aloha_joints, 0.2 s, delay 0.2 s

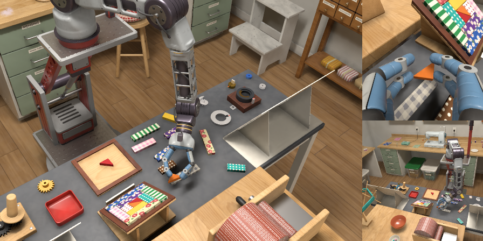R joints -18 74 96 73 -53 79, 760 10 67, 55 -62 -55, -75 -66 -1, 24, tips 18 -20 146, 18 20 145, -18 26 147, -18 -25 147. Torso joints 614. Base. Camera 1393 -540 1200, -53 46 -72, 62 78 5
[-0.323, 1.299, 1.670, 1.282, -0.926, 1.384, 0.19, 0.018, -0.020, 0.146, 0.018, 0.020, 0.145, -0.018, 0.026, 0.147, -0.018, -0.025, 0.147, 0.614, 0.000, 0.000, 0.000]

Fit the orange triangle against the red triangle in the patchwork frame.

[-0.238, 1.253, 1.956, 0.738, -1.033, 1.637, 0.19, 0.018, -0.020, 0.146, 0.018, 0.020, 0.145, -0.018, 0.020, 0.145, -0.018, -0.020, 0.145, 0.614, 0.000, 0.000, 0.000]
